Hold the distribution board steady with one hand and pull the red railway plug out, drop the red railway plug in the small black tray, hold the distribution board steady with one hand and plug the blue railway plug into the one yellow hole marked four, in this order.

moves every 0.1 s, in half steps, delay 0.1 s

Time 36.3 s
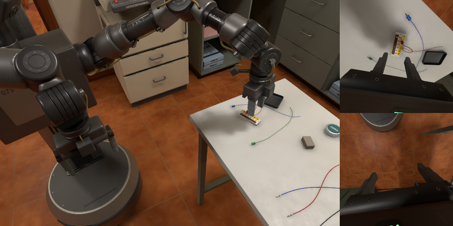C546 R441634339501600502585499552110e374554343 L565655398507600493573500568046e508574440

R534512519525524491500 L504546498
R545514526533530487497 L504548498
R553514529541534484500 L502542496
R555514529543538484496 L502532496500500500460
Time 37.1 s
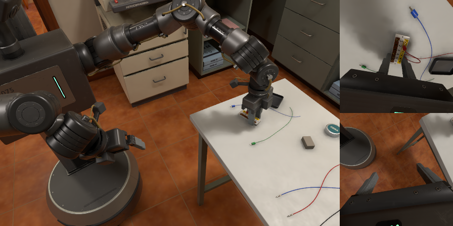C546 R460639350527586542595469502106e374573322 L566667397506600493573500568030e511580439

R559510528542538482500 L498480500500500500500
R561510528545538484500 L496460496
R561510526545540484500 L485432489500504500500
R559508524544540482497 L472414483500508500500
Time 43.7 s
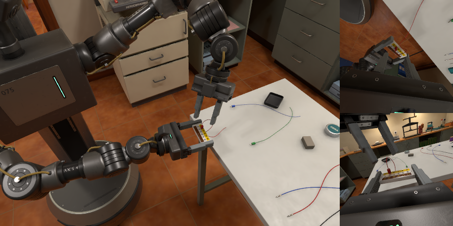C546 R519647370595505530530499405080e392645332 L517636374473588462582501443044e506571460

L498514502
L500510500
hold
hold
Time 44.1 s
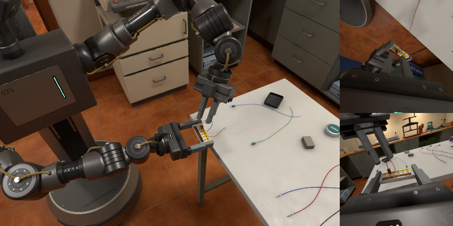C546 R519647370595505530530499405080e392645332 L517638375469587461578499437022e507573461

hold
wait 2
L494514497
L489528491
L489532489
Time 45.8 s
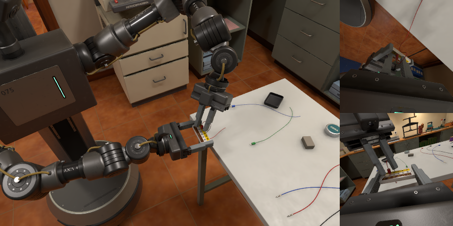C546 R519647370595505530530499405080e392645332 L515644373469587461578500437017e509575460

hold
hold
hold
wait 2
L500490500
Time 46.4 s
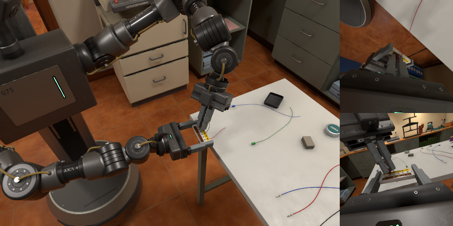C546 R519647370595505530530499405080e392645332 L515644373469587461578500437007e509575460

L502482502
L507476505500502498500
L517474510499502494500
L540474520503504486500
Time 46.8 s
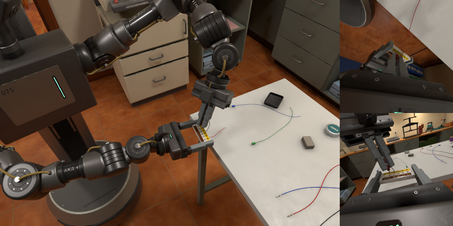C546 R519647370595505530530499405080e392645332 L516641374470587461577498436007e508573460

L561474526502506480500
L587484522501508474500
L608498511503510472500
L621508504503510470500
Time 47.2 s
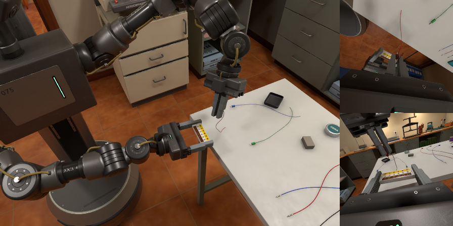C546 R519647370595505530530499405080e392645332 L530637378480591463573488433007e505569459

L623510500503510468500
L625510502503508466500
L621508504503508468500
L612508517501510468500
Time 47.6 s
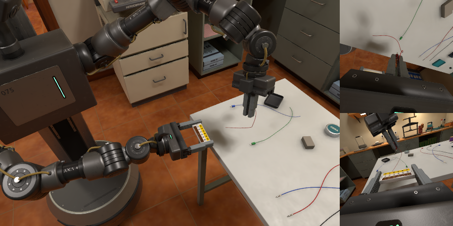C546 R519647370595505530530499405080e392645332 L554639378498594466565475428007e505567447

L604508532501510468500
L586508552501508468500
L571508571501508468500
L559506589501510470500
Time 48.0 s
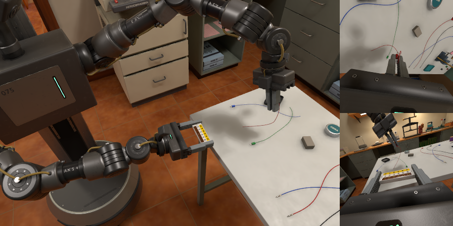C546 R519647370595505530530499405080e392645332 L576641388518592466551462423007e507570447

L550508602503510470500e503510592
L540518605503508472500
L534530599501508474500
L527544586502506478500
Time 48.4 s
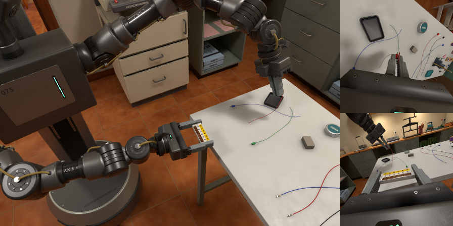C546 R519647370595505530530499405080e392645332 L584643406532588466539455420007e507572462

L521554570502504482500
L513548549501504488500
L507532531501502492500
hold
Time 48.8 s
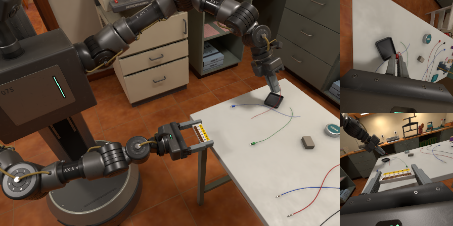C546 R519647370595506530530499405080e392645332 L588654420541584465530451418007e507581478

L498502504
L500498500
hold
hold
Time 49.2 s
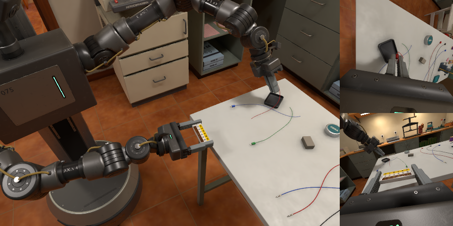C546 R519647370595505530530499405080e392645332 L588654420542584466530451418007e507581479

hold
L498502500505502506500
L500508500511502513500
L500514500516500521500
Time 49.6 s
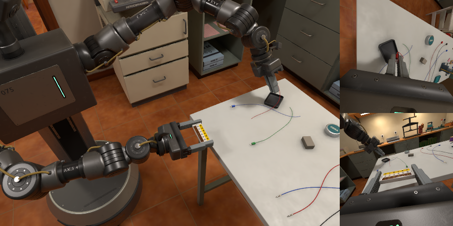C546 R519647371595505530530499405080e392645332 L588654421539586467531454417007e508581477

L500518498518498522500
L500522498516500519500
L500524498509500511500
L502526498
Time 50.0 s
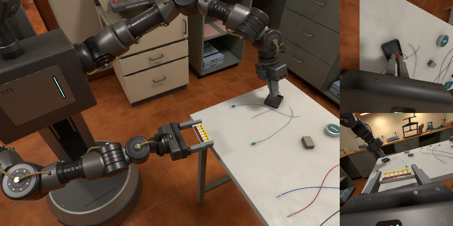C546 R519647370595505530530500405080e392645332 L588659420526594478537469412007e511580461

L504522498500500500512
L502516500
hold
hold
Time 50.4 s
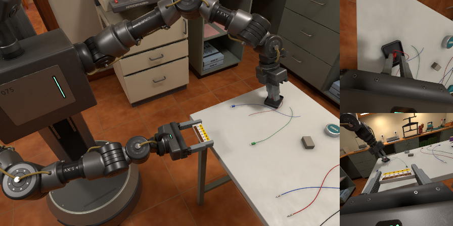C546 R519647370595505530530499405080e392645332 L589663420526594478537469412019e512581460

hold
hold
hold
L494482503
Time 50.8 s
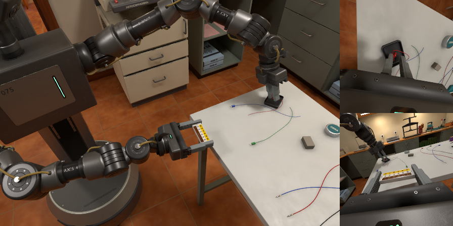C546 R519647370595505530530499405080e392645332 L589663420526594478537469412019e512581460

L488466505502500502500
L474452505504502504500
L458454502507506507503
L427470497512512515500
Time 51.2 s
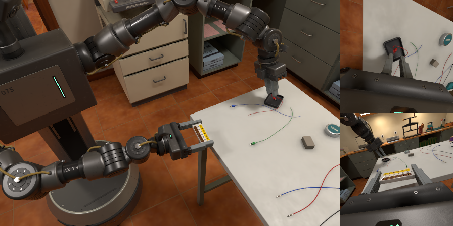C546 R519647370595505530530499405080e392645332 L584655421524595480536472411019e509575461

L403488492518518522500
L390502487523520528500
L388510485525520528500
L400516488520518524500
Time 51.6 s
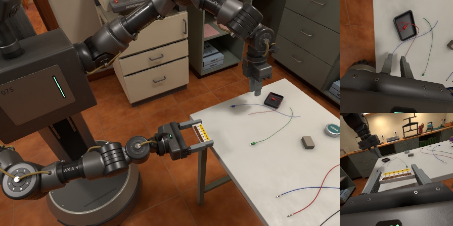C546 R519647370595505530530499405080e392645332 L564654419506600492527491404022e505567456

L421520490516514521500
L451524495509510513500
L480528498
L496520500
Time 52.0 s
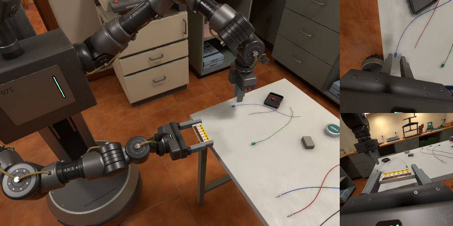C546 R519647370595505530530499405080e392645332 L553658417496600499521500402022e504565453

hold
hold
hold
hold
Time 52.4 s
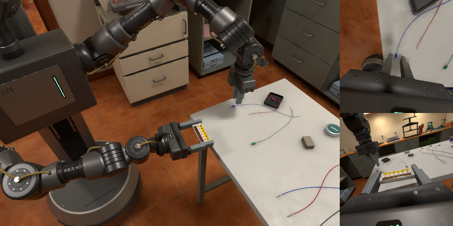C546 R519647370595505530530499405080e392645332 L553660417496600499520500402022e504567453

hold
hold
hold
hold
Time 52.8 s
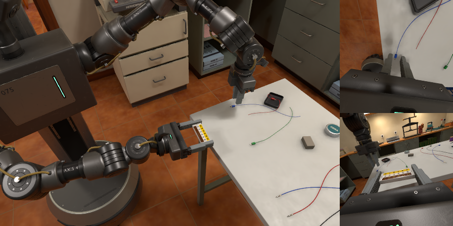C546 R519647370595505530530499405080e392645332 L553660417496600499520500402022e504567453

hold
hold
hold
hold
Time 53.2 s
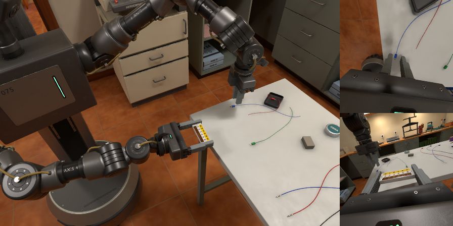C546 R519647370595505530530499405080e392645332 L553660417496600499520500402022e504567453

hold
L498512500500498500497
L496524498
L496528498
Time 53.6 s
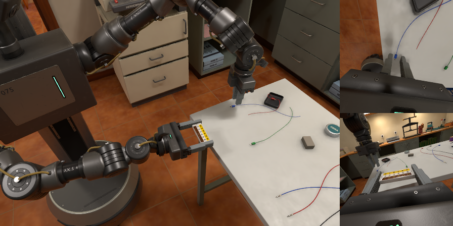C546 R519647370595505530530499405080e392645332 L552662417496600499521500402019e505568453

L496524500500498500500
L498520500
L498516500
hold
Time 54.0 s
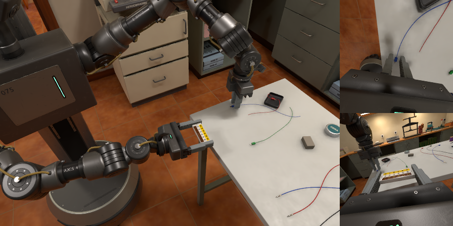C546 R519647370595505530530499405080e392645332 L552667417496600499522500402019e507570454

L500504500
hold
L498500500500500500481
hold
L500498500
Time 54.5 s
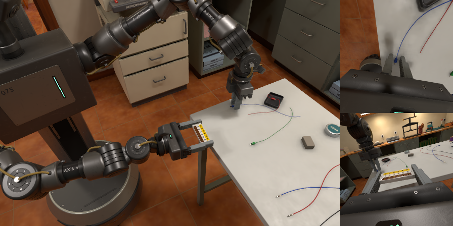C546 R519647370595505530530499405080e392645332 L552667417496600499522500402019e507570454

hold
hold
hold
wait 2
L498492500
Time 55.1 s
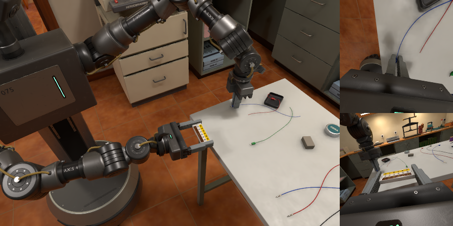C546 R519647370595505530530499405080e392645332 L552667417496600499522500402006e507570454

L498480500
L500470500
L500470500
L498478500
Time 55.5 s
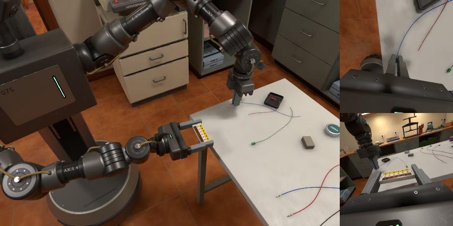C546 R519647370595505530530499405080e392645332 L552662417496600499522500403006e505568454

hold
hold
hold
L495494490494508497500
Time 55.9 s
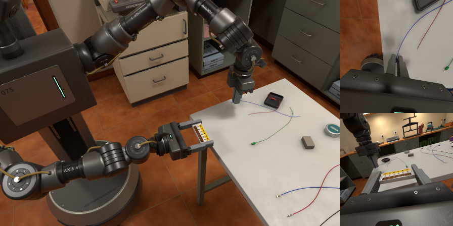C546 R519647370595505530530499405080e392645332 L552661417496600499522500402006e505567454

L490488483487516491500
L485480473478524484500
L479476466472530481500
L476472460466536477500
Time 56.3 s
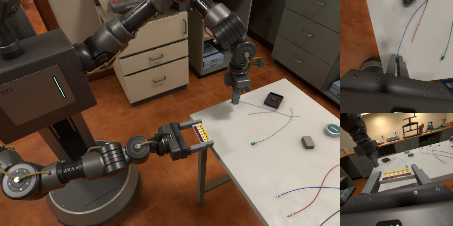C546 R519647370595505530530499405080e392645332 L549658412504599485506485401006e503566465

L476472460465540475500
L478474460463542473500
L478476464463542473500
L481476466463540475500
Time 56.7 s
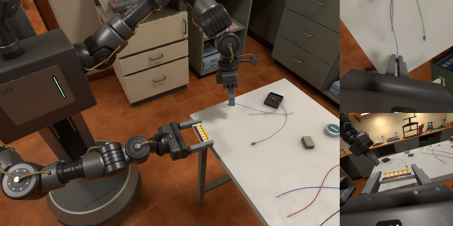C546 R519647370595505530530499405080e392645332 L545653404514590458473463411006e500571483

L479476468463540475500
L479474466463540475500
L477474466463542473500
L475474466463542473500
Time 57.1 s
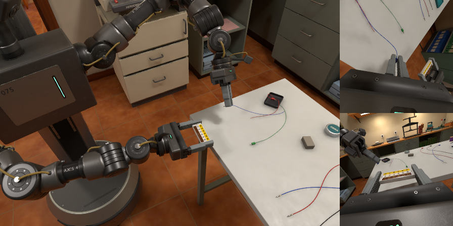C546 R519647370595505530530499405080e392645332 L540647398513574433443451434006e499583497

L473474467463542473500
L473474469463540475500
L473474469463540475500
L471476469463540475500
